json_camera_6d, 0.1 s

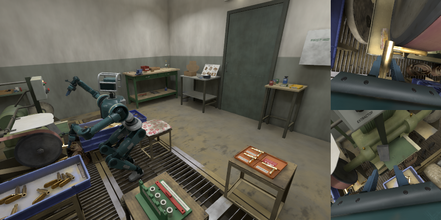R -1135 -183 1800, -58 79 18, -19 -35 92, 44. L -956 354 1531, -38 91 14, -54 -34 77, 27. Base. Camera 1437, -4 -93 -36
{"right": {"position": [-1.135, -0.183, 1.800], "rotation": [-0.789, -0.501, -0.355, -0.193, -0.347, 0.918], "gripper": 0.044}, "left": {"position": [-0.956, 0.354, 1.531], "rotation": [-0.747, -0.219, -0.628, -0.543, -0.344, 0.766], "gripper": 0.027}, "base": [0.000, 0.000, 0.000]}

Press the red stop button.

{"right": {"position": [-1.135, -0.183, 1.800], "rotation": [-0.789, -0.502, -0.355, -0.193, -0.347, 0.918], "gripper": 0.044}, "left": {"position": [-0.959, 0.352, 1.527], "rotation": [-0.730, -0.233, -0.643, -0.553, -0.351, 0.755], "gripper": 0.000}, "base": [0.000, 0.000, 0.000]}
